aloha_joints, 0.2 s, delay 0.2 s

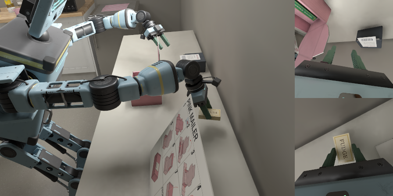R joints 119 14 -91 38 -105 72 -135, 772 -227 930, 39 -12 -91, -31 -95 -1, 49. L joints 113 58 -76 84 110 -55 153, 655 294 1014, 48 -59 -65, 74 67 -6, 49. Torso joints 385. Base. Camera 542 -958 1537, -1 82 -57, 99 -5 -9
[1.973, 1.014, -1.328, 1.470, 1.911, -0.955, 2.673, 0.45, 2.083, 0.237, -1.595, 0.659, -1.832, 1.256, -2.361, 0.45, 0.385, 0.000, 0.000, 0.000]

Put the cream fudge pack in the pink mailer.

[1.974, 1.015, -1.329, 1.471, 1.910, -0.956, 2.675, 0.45, 2.147, 0.428, -1.607, 1.148, -1.855, 1.370, -2.118, 0.43, 0.385, 0.000, 0.000, 0.000]
